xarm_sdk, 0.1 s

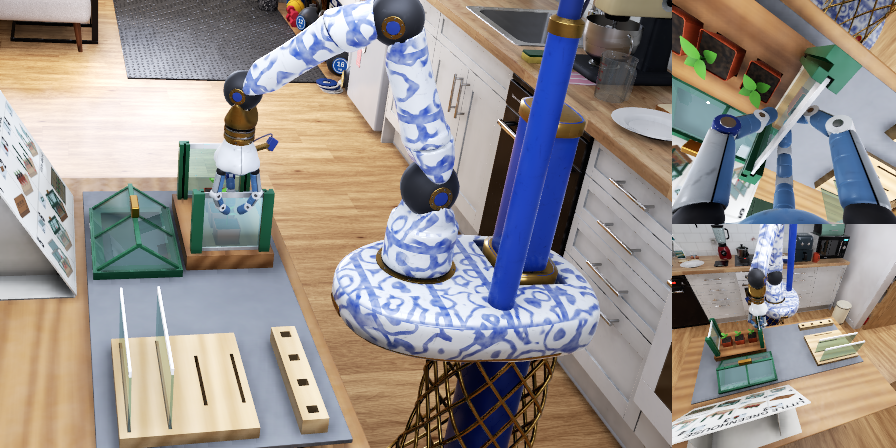R 406 -157 1019, 0 -7 -100, -3 100 -7, 18, tips 0 -17 147, 15 9 146, -14 9 146. Base. Camera 708 1489 1873, -27 -85 -46, -96 24 12
arm.set_servo_cartesian([406.1, -157.1, 1018.8, -175.9, 0.0, -178.1])
arm.set_gripper_position(110)
arm.move_thumb(0.0, -17.2, 146.7)
arm.move_index(14.9, 9.0, 146.4)
arm.move_middle(-14.4, 9.0, 146.4)
base.move(0.0, 0.0, 0.0)

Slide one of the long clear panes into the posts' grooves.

arm.set_servo_cartesian([406.2, -157.0, 1054.6, -175.9, -0.1, -178.1])
arm.set_gripper_position(124)
arm.move_thumb(0.0, -19.2, 146.7)
arm.move_index(16.9, 10.0, 146.4)
arm.move_middle(-16.4, 9.0, 146.4)
base.move(0.0, 0.1, 0.0)
